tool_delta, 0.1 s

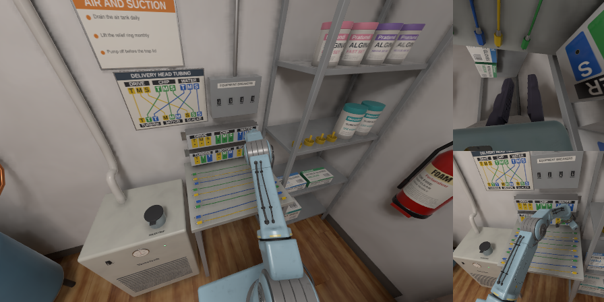R 223 630 838, 35 86 36, -71 -1 70, 23. Camera 736, 0 59 80, 100 0 0

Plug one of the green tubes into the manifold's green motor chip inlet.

R514512544502497502500
